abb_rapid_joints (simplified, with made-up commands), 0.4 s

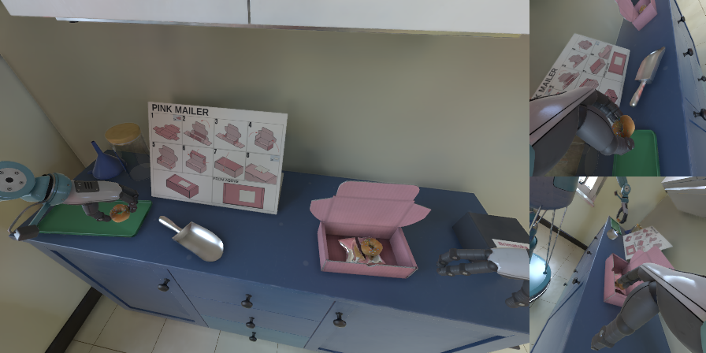R joints -6 76 5 109 113 -63 -64, 380 -356 920, 4 10 -99, 34 93 11, 96, tips 15 -12 123, 21 106 124, 4 106 125. L joints 59 93 -75 106 109 -31 -52, 427 444 900, 15 11 -98, -69 72 -3, 43, tips 15 -17 125, 21 -75 125, 4 -75 126. Torso joints 303. Base. Head 10 44. Camera 151 15 1362, 71 13 -69, 18 -98 0
T_ROB_R: MoveAbsJ [-6.2,76.3,5.4,108.9,112.6,-62.6,-63.6], v10, fine, tool0;
T_ROB_R: g_MoveTo 96.0;
T_ROB_R: Set_thumb [14.7,-11.8,122.7];
T_ROB_R: Set_index [21.2,105.6,124.2];
T_ROB_R: Set_middle [4.0,106.1,125.4];
T_ROB_L: MoveAbsJ [59.3,93.1,-74.9,106.0,108.8,-31.1,-51.6], v10, fine, tool0;
T_ROB_L: g_MoveTo 42.7;
T_ROB_L: Set_thumb [14.9,-16.9,124.6];
T_ROB_L: Set_index [20.9,-74.6,125.3];
T_ROB_L: Set_middle [4.0,-74.6,125.8];
Set_torso [302.9];
Set_base [0.0,0.0,0.0];
Set_head [10.1,43.9];

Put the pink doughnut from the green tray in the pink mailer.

T_ROB_R: Set_thumb [14.7,-12.1,122.6];
T_ROB_R: Set_index [21.2,105.6,124.3];
T_ROB_R: Set_middle [4.1,105.8,125.4];
T_ROB_L: MoveAbsJ [58.8,86.9,-70.9,122.8,82.9,-34.8,-25.6], v400, fine, tool0;
T_ROB_L: g_MoveTo 40.8;
T_ROB_L: Set_thumb [14.4,-18.1,124.5];
T_ROB_L: Set_index [20.9,-73.7,124.6];
T_ROB_L: Set_middle [4.0,-73.4,125.6];
